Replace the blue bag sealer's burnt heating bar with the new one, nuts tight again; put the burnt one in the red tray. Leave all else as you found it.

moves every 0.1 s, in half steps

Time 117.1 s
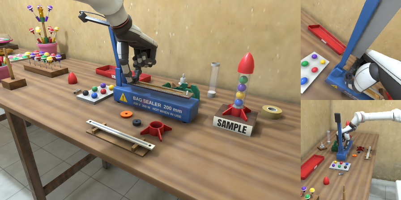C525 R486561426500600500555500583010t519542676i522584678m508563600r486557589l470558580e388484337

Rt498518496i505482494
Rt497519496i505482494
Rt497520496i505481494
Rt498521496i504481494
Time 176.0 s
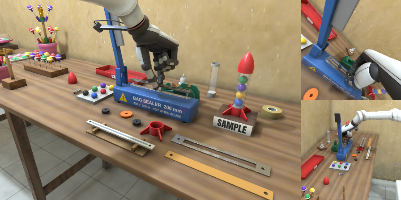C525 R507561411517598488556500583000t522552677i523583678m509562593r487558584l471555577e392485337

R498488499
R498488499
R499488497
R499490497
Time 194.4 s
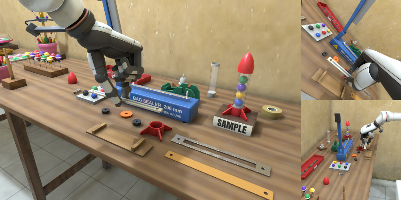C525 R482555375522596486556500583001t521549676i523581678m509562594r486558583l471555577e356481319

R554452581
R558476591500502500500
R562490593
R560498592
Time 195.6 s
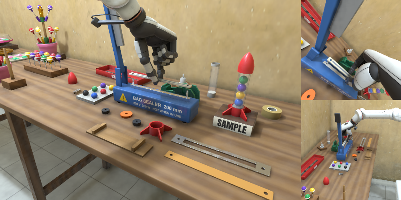C525 R507556412521597485558500582001t521549676i523581678m509562594r486558583l471555577e391484337

hold
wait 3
R499498497
hold
R497496497
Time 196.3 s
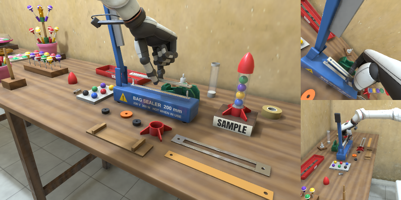C525 R507556412522596485558500582001t521549676i523581678m509562594r486558583l471555577e391484337

hold
R499498497
hold
hold
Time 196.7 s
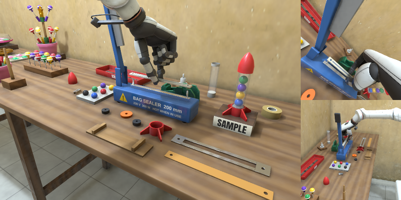C525 R507556412522596485558500582001t521549676i523581678m509562594r486558583l471555577e390484337

R499504497
R499508497
R500510500
R500510500499500497500
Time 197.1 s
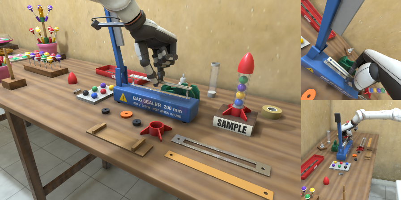C525 R507558412522596485558500582001t521549676i523581678m509562594r486558583l471555577e391484337

hold
hold
hold
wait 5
R499500497
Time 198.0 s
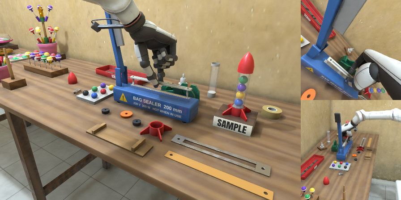C525 R507559411523596485558500582001t521549676i523581678m509562594r486558583l471555577e390484337

R498504499
R498506499
R498508499
R498508499
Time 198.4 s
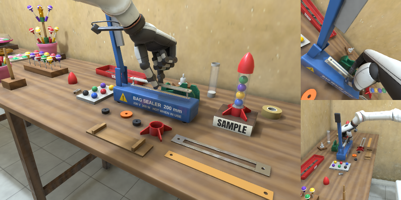C525 R507561412523596485558499582001t521549676i523581678m509562594r486558583l471555577e391484337

R498510499
R498510499
R499510497
R499508497
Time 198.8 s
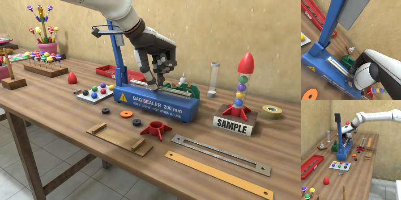C525 R507563411523596485558500582001t521549676i523581678m509562594r486558583l471555577e391484337

R498506499
R498508499
R498510499
R498508499
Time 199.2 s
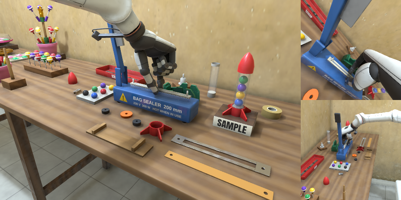C525 R507566411523596485558500582001t521549676i523581678m509562594r486558583l471555577e391485337

R498504499
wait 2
Rt501507498i501493498l500499500
Rt499500500i500499500l500500501
Rt500499500i500501500l500501500
Rt500498500i500502500l501501500
Rt501498500l501500500
Rt500497500i499503500
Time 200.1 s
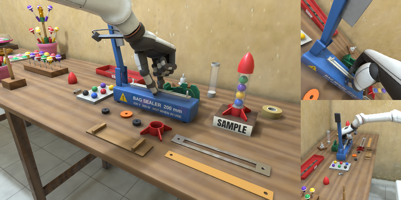C525 R507566412523596485558500582005t521546676i523583678m509562594r486558583l470555576e391485337

Rt500492500i498511500m500500503r500499503l500500502
Ri499513500m500501505l500500504
Ri499509500m499501506r500501506l500500505
Rm499501505r500501505l501500505
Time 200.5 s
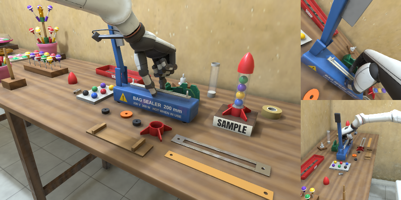C525 R507566412523596485558500582018t521539676i522595678m509562598r486557587l469555580e391485337

Rt500499500r500501505
Rm500500503l501500502
Rm500500503r500500503l500500502
Rm500500503r500499502
